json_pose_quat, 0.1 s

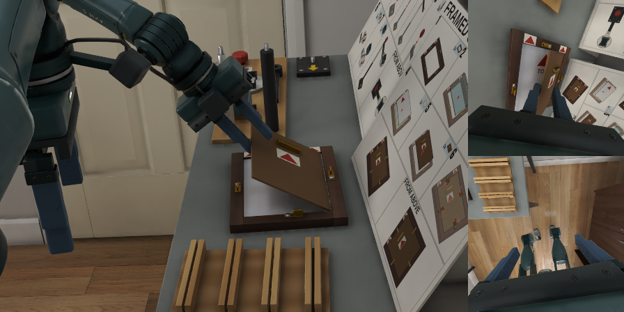R 339 -95 1054, 0 0 -100, 0 -100 0, 110. L 562 318 886, 59 -7 -81, 80 -9 59, 25. Base. Camera 461 -725 1415, 5 88 -47, 99 -11 -9
{"right": {"position": [0.339, -0.095, 1.054], "rotation": [0.000, 1.000, 0.000, 0.000], "gripper": 0.110}, "left": {"position": [0.562, 0.318, 0.886], "rotation": [0.232, 0.710, 0.632, 0.207], "gripper": 0.025}, "base": [0.000, 0.000, 0.000]}

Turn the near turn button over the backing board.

{"left": {"position": [0.551, 0.320, 0.856], "rotation": [0.210, 0.717, 0.638, 0.185]}}
